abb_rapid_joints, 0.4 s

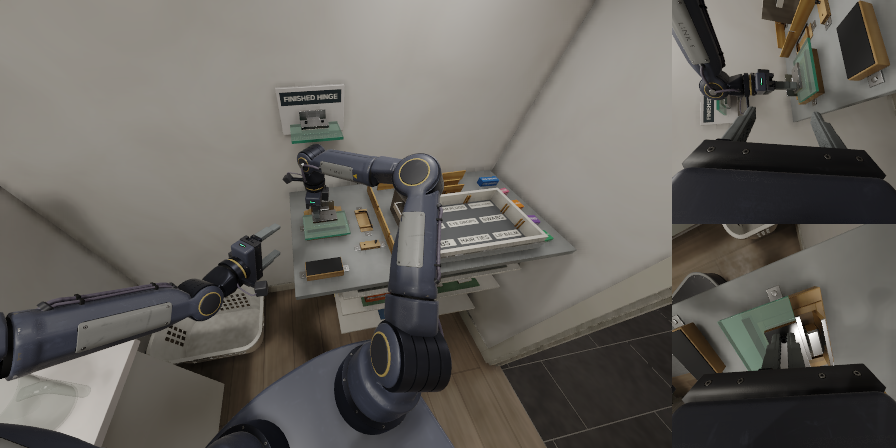R joints 25 49 44 72 127 -79 -33, 575 -258 77, 0 1 -100, 84 -55 0, 9. L joints 6 34 32 127 -30 -29 72, 447 -76 173, 52 -81 -28, -15 24 -96, 80. Torso joints 542. Base. Head -29 48. Camera 42 -39 655, 58 -33 -74, -49 -87 0
T_ROB_R: MoveAbsJ [25.4,49.5,43.9,71.6,127.1,-78.6,-33.3], vmax, fine, tool0;
T_ROB_R: g_MoveTo 8.8;
T_ROB_L: MoveAbsJ [5.9,33.7,32.5,127.4,-29.8,-28.7,72.0], vmax, fine, tool0;
T_ROB_L: g_MoveTo 79.7;
Set_torso [542.3];
Set_base [0.0,0.0,0.0];
Set_head [-29.2,47.8];

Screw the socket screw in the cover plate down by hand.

T_ROB_R: MoveAbsJ [21.0,47.1,35.0,71.4,133.2,-75.7,18.4], vmax, fine, tool0;
T_ROB_R: g_MoveTo 0.0;
Set_base [0.1,0.1,0.0];
